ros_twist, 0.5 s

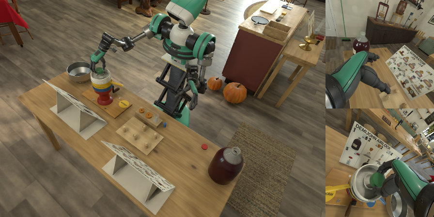R 614 -264 307, 0 0 -100, 98 -19 0, 46, tips 15 15 124, 24 76 125, 7 76 126, -10 43 56, -22 42 51. L 498 353 340, 79 -14 -59, -17 -99 0, 96, tips 15 12 123, 21 -106 124, 4 -106 125, -13 -107 122, -28 -104 102. Base. Camera 1267 697 1182, -57 -36 -74, -61 79 9

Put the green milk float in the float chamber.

right_twist: {linear: {x: 0.002, y: 0.008, z: -0.051}, angular: {x: 0.00, y: 0.00, z: 0.00}}
right_gripper: {position: 0.031}
right_thumb: {thumb_x: 0.000, thumb_y: 0.000, thumb_z: 0.000}
right_index: {index_x: 0.000, index_y: 0.000, index_z: 0.000}
right_middle: {middle_x: 0.000, middle_y: 0.000, middle_z: 0.000}
right_ring: {ring_x: 0.000, ring_y: 0.000, ring_z: 0.000}
right_little: {little_x: 0.000, little_y: 0.000, little_z: 0.000}
left_twist: {linear: {x: 0.000, y: 0.000, z: 0.000}, angular: {x: 0.00, y: 0.00, z: 0.00}}
left_gripper: {position: 0.096}
left_thumb: {thumb_x: 0.000, thumb_y: 0.000, thumb_z: 0.000}
left_index: {index_x: 0.000, index_y: 0.000, index_z: 0.000}
left_middle: {middle_x: 0.000, middle_y: 0.000, middle_z: 0.000}
left_ring: {ring_x: 0.000, ring_y: 0.000, ring_z: 0.000}
left_little: {little_x: 0.000, little_y: 0.000, little_z: 0.000}
cmd_vel: {linear: {x: 0.000, y: 0.000}, angular: {z: 0.000}}
